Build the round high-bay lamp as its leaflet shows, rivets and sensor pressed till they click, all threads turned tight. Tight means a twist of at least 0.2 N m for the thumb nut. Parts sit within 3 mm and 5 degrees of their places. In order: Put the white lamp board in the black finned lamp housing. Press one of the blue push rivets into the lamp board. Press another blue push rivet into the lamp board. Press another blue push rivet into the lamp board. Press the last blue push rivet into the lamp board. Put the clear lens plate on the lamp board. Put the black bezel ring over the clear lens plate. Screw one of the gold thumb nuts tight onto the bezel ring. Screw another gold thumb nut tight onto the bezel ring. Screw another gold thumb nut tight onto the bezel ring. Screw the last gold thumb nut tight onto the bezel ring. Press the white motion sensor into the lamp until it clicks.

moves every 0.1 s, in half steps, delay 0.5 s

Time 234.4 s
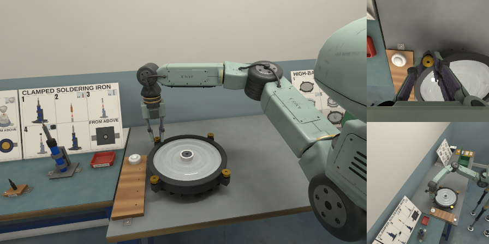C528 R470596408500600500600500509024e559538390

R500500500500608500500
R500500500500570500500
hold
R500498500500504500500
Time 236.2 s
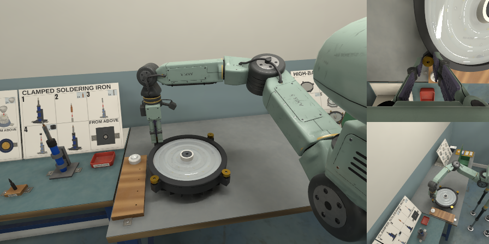C528 R470595408500600500514500401025e559533388

R500502500500476500500
R500502500500448500500
R500500500500414500500
R500500500500394500500
R500500500500388500500
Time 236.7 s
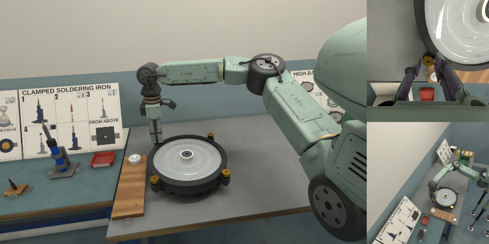C528 R470595408500600500514500401032e559533388

R500500500500388500500
R500500500500384500500
R500500500500384500500
R500502500500384500500
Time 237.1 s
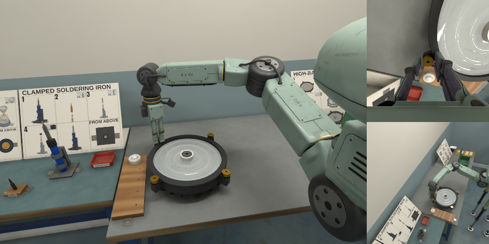C528 R470595408500600500541500409032e559535389

R500500500500388500500
R500500498500386500500
R500500500500388500500
R500502500500388500500
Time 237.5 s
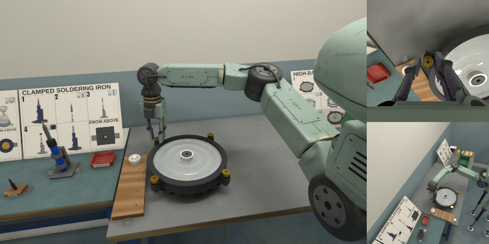C528 R470595408500600500598500481032e559540391

R500500500500386500500
R500500500500384500500
R500500500500384500500
R500500500500384500500
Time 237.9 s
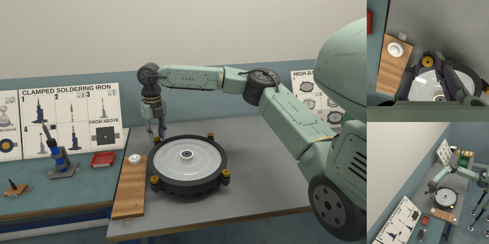C528 R471595408500600500577500563032e559544392

R500500500500384500500
R500500500500384500500
R500500500500386500500
R500500500500386500500
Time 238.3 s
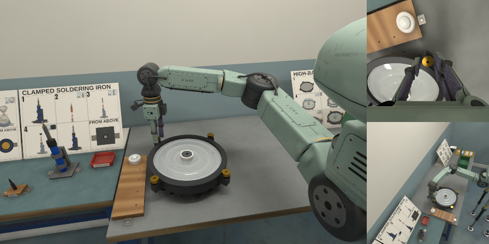C528 R471595408500600500504500600032e559547393

R500500500500386500500
R500500500500386500500
R500502500500386500500
R500500500500386500500e502490499
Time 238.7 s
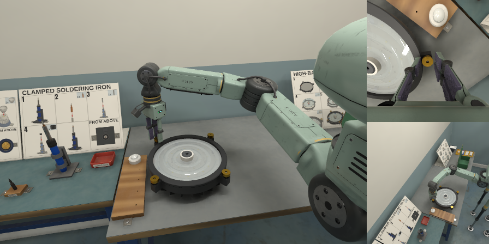C528 R471595408500600500426500567032e558550394

R500500500500410500487
R500498500500456500500
hold
hold
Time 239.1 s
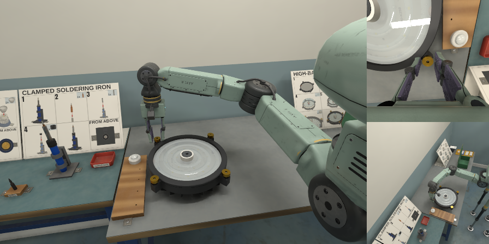C528 R471595408500600500401500486032e558552394

hold
hold
R500500500500528500493
R500500500500574500504
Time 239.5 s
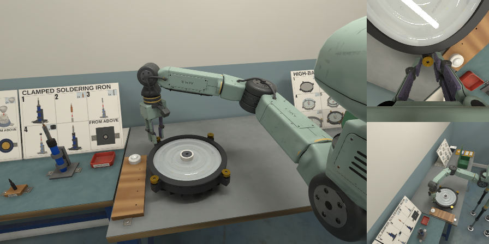C528 R471595408500600500426500432029e558551394

R498500500500606500500
R498500500500616500500
R498500500500618500500
R498500500500620500500
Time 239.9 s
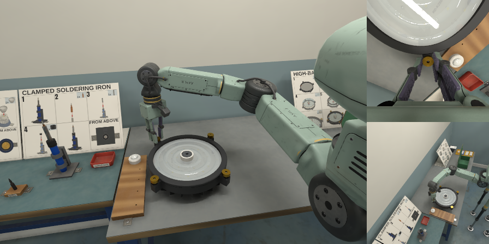C528 R471595408500600500425500433024e558551394

R498500500500618500500
R498500500500618500500
R498500500500618500500
R498500501500618500500
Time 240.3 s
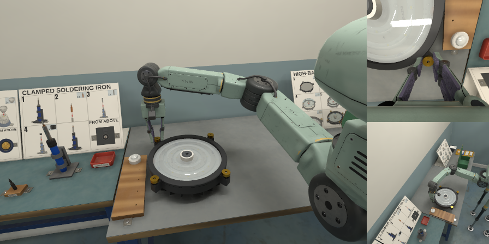C528 R471595408500600500400500505024e559549393

R498500501500618498500
R498500501500618498500
R498500501502618500500
R500500502502618500500
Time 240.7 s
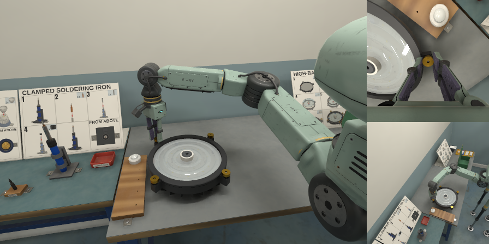C528 R471595408500600500441500581024e559546393

R500500502502616500500
R500500502502620500500
R500500502500618500500e500498500
R500500502500616500500
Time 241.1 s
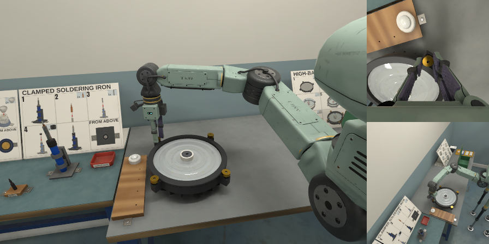C528 R471595408501600499514500599024e559542392

R500500500500618500500e500500500
R500500500500620498500e502506500
R500500500500618498500
R500498500500618500500e499494498
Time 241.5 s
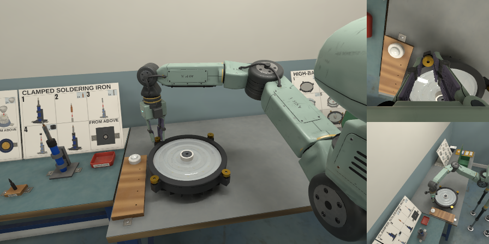C528 R470596408500600500586500551024e559538390

R500498500500620500500e500506502
R500498500500618500500
R500498500500592500500
R500498500500544500500
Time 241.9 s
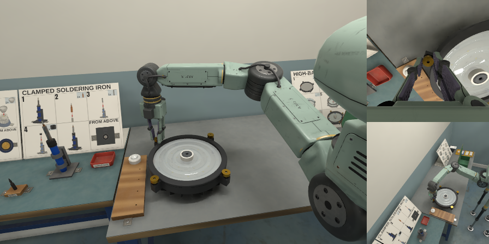C528 R470596408500600500590500456024e559538390

hold
hold
R500498500500500500510
R500498500500500500508
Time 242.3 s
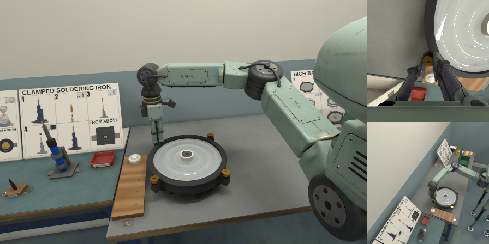C528 R471596408500600500532500405024e559538390

hold
hold
R500502500500498500500
R500502500500484500500
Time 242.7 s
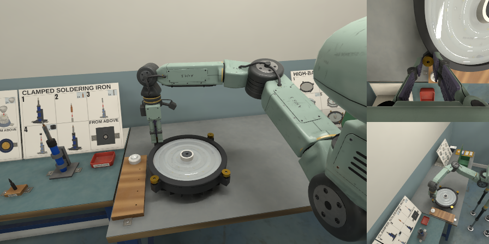C528 R471596408500600500513500401024e559536390

R500502500500464500500
R500502500500432500500
R502502499500400500500
R500500500500384500500
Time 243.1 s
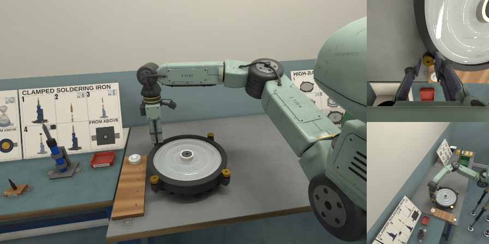C528 R470595408500600500514500401032e559536389

R500500500500380500500
R500500500500384500500
R500500500500382500500
R500500500500384500500
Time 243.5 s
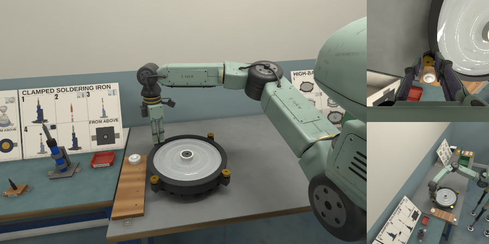C528 R471596408500600500550500413032e559538390

R498500500500384500500
R500500500500380500500
R500500500500384500500
R500500500500384500500
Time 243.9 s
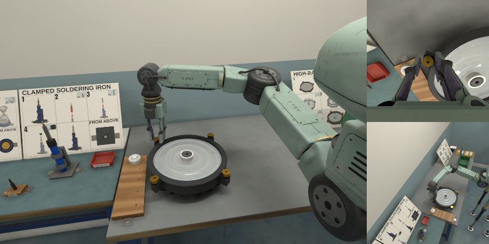C528 R471596408500600500599500485032e559542392

R500502500500380500500
R500502500500382500500
R500500500500384500500
R500498500500380500500
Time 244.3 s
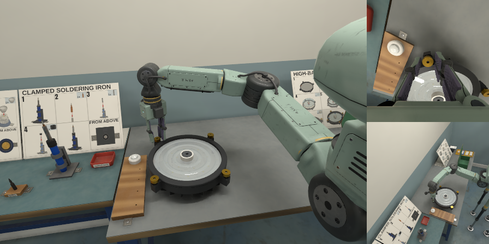C528 R471596408500600500575500566032e559546393

R500500500500384500500
R500500500500384500500
R500500500500382500500
R500500500500384500500
